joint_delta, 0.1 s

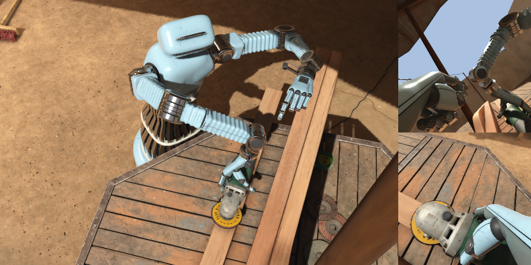R joints 139 36 -119 79 -63 79 27, 650 -65 849, 72 14 -68, -51 -55 -66, 82, tips 16 38 128, 24 141 127, 7 133 128, -11 134 122, -28 141 105. L joints 17 81 24 114 139 -40 -43, 539 202 1010, 35 -51 -79, -45 65 -62, 0, tips 35 -119 86, 32 -167 127, 6 -62 69, -9 -58 63, -22 -57 57. Torso joints 182. Camera 1103 -546 2201, -46 30 -83, 53 85 1

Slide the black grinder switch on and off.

R499500499507493493503485t500507501i500493501m500496500r500498500l500498501 L499499500501500500500501t500500500i501500499m500500500r500500500l501500501
